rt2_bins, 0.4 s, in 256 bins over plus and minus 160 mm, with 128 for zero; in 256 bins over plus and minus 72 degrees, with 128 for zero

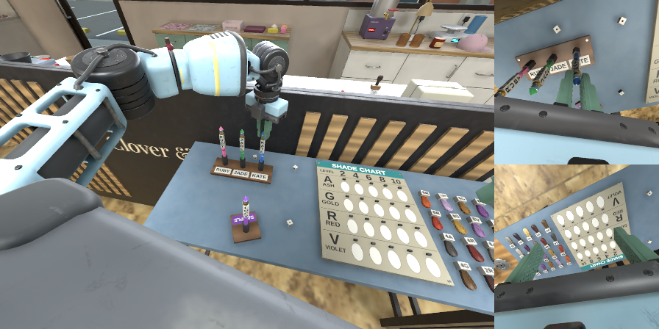R 399 -280 1180, 0 0 -100, 0 100 0, 110. L 591 158 1031, 0 0 -100, -31 -95 0, 12. Base. Head 22 47. Camera 146 30 1387, 63 26 -73, 38 -92 0

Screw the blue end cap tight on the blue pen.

0 128 128 128 128 128 128 0 128 127 128 128 128 43 233 128 128 128 128 128
